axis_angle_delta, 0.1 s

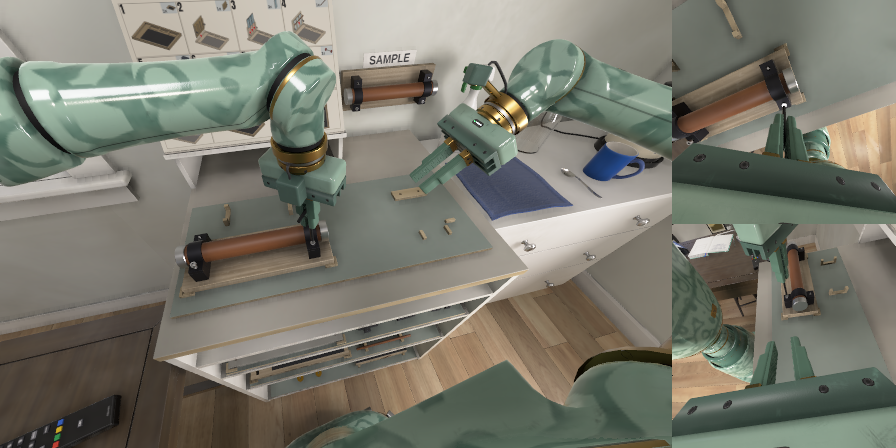R 421 -275 183, 2 75 -66, 100 -2 1, 20. L 443 -79 137, 1 0 -100, -67 -74 0, 4. Base. Head -20 49. Camera 171 -27 444, 61 -22 -76, -34 -94 0

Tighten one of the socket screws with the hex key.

right position: 0.0 0.0 0.0
left position: 0.1 0.0 -0.1; rotation: 0.00 0.00 1.00 27.5; gripper: 0.0
base: 0.0 0.0 0.0
